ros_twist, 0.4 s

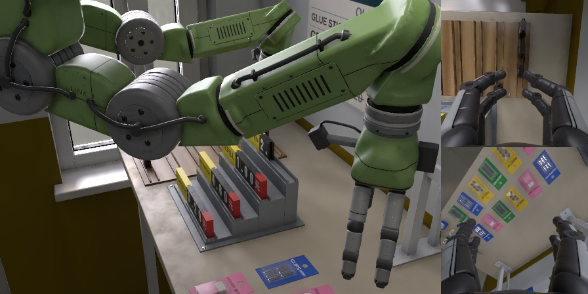R 337 -491 1051, 0 0 -100, 83 56 0, 126, tips 18 -74 147, 18 74 147, -18 74 147, -18 -74 147. L 609 88 949, 5 29 -96, 98 -22 -1, 28, tips 19 22 146, 18 -22 147, -18 -22 147, -18 22 146. Base. Camera -81 -791 1429, 48 75 -46, 84 -55 -2

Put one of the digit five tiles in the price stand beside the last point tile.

right_twist: {linear: {x: 0.000, y: 0.000, z: 0.000}, angular: {x: 0.00, y: 0.00, z: 0.00}}
right_gripper: {position: 0.126}
right_thumb: {thumb_x: 0.000, thumb_y: 0.000, thumb_z: 0.000}
right_index: {index_x: 0.000, index_y: 0.000, index_z: 0.000}
right_middle: {middle_x: 0.000, middle_y: 0.000, middle_z: 0.000}
right_ring: {ring_x: 0.000, ring_y: 0.000, ring_z: 0.000}
left_twist: {linear: {x: 0.055, y: 0.083, z: -0.079}, angular: {x: 0.00, y: 0.00, z: 0.00}}
left_gripper: {position: 0.028}
left_thumb: {thumb_x: 0.000, thumb_y: 0.000, thumb_z: 0.000}
left_index: {index_x: 0.000, index_y: 0.000, index_z: 0.000}
left_middle: {middle_x: 0.000, middle_y: 0.000, middle_z: 0.000}
left_ring: {ring_x: 0.000, ring_y: 0.000, ring_z: 0.000}
cmd_vel: {linear: {x: 0.000, y: 0.000}, angular: {z: 0.000}}
